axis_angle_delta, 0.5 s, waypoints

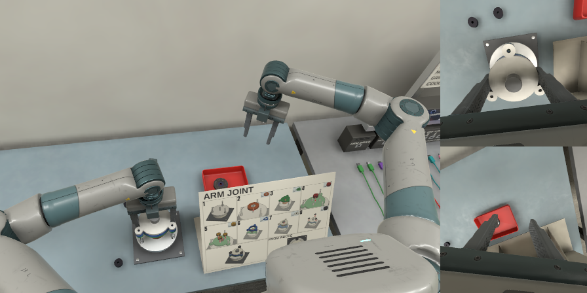R 647 -220 228, 0 0 -100, -59 -80 0, 68. L 478 159 124, 0 0 -100, -10 -100 0, 94. Base. Camera 59 170 1079, 54 -24 -80, -29 -95 9

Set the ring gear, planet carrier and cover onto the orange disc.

right position: -0.1 0.1 0.1; rotation: 0.26 -0.51 0.82 0.3
left position: 0.0 0.0 -1.2; rotation: -0.18 0.54 -0.83 0.4; gripper: 8.4
base: 0.0 0.0 0.0
